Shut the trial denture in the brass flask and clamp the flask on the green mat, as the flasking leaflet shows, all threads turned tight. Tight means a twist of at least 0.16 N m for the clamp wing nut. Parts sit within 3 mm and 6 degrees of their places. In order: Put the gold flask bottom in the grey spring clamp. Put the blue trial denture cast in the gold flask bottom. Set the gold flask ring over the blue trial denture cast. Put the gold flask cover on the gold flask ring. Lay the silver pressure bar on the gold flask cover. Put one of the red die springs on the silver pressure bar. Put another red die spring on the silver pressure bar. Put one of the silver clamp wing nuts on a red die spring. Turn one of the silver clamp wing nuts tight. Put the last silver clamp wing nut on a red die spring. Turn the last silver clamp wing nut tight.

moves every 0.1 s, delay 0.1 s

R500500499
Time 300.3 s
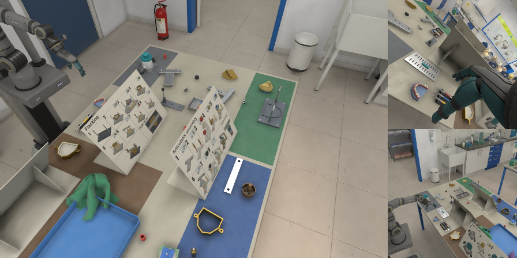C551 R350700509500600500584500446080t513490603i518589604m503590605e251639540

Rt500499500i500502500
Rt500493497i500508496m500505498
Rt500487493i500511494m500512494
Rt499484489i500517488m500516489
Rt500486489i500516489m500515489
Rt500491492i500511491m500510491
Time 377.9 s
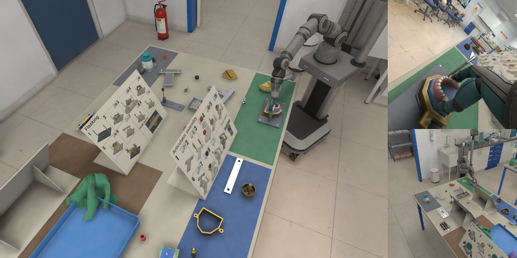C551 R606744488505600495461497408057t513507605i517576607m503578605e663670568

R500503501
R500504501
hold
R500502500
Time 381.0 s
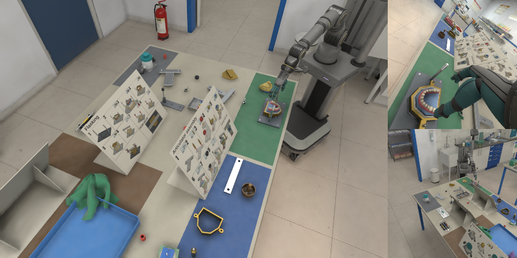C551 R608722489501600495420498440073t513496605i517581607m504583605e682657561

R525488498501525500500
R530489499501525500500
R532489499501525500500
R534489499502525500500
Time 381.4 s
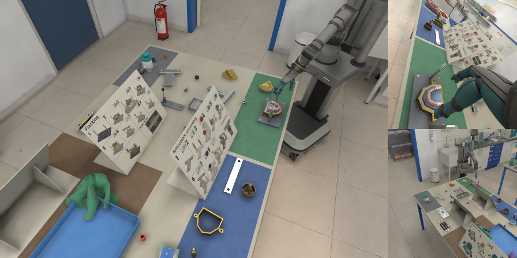C551 R617719488500600495407498464073t513496605i517581607m504583605e693655557

R534489500502525500500
R534490500502525500500
R533490502502526500500
R533490502501526500500
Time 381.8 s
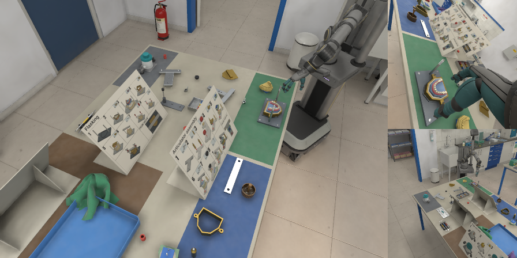C551 R628715488499600497400499491073t513496605i517581607m504583605e703654554

R533490503501525500500
R533490503501525499500
R532490504502525499500
R530491504502524499500
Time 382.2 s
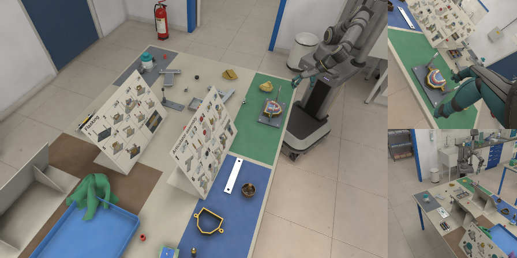C551 R638712489499600498402499519073t513496605i517581607m504583605e709655552

R528491504502522499500
R525492504501519499500
R521493505501517499500
R514496504
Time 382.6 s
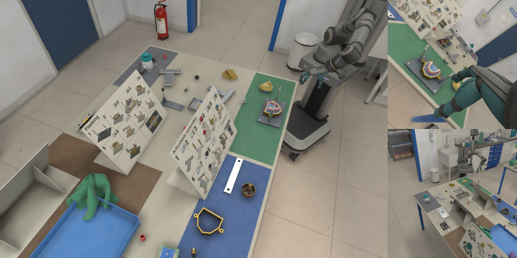C551 R647710490499600500409499540073t513496605i517581607m504583605e711657550

R507498502500506499500
R502499501
R500499501500501499500
hold
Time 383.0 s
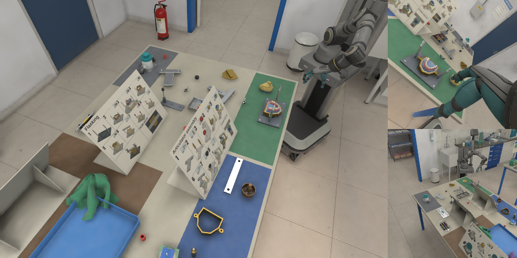C551 R649709491500600500411500545073t513496605i517581607m504583605e712657550

hold
hold
B500502498
B499506491
B497512482
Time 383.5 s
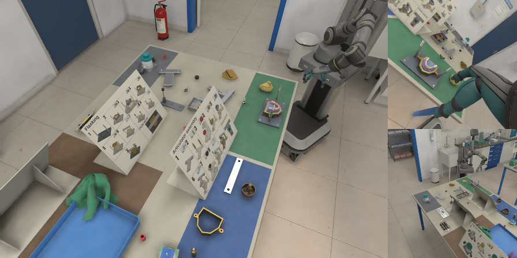C551 R649709491500600500411500546073t513496605i517581607m504583605e712657549

B496519472
B495526462
B494532453
B492538445
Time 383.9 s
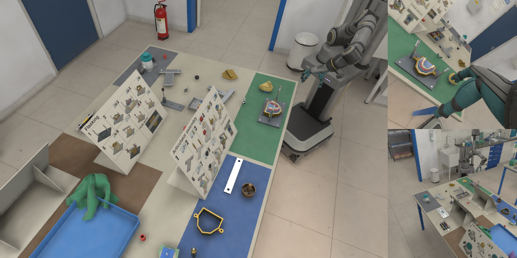C551 R645709492500600500416500554073t513496605i517581607m504583605e713657544

B492543438
B492547431
B492551425
B491555420
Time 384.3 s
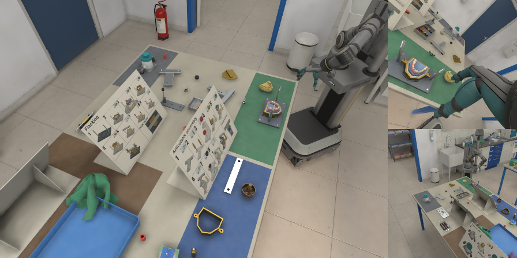C551 R639709495500600500427500568073t513496605i517581607m504583605e715657533

B490557417
B490558415
B491559414
B491559414
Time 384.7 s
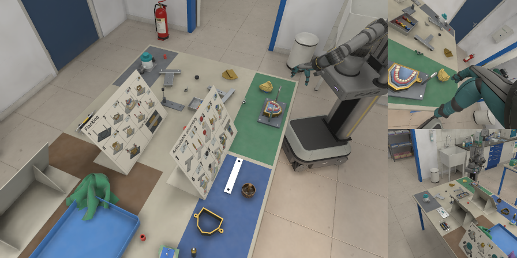C551 R632709501500600500445500583073t513496605i517581607m504583605e715657520

B491558415
B491556418
B491554422
B492550427
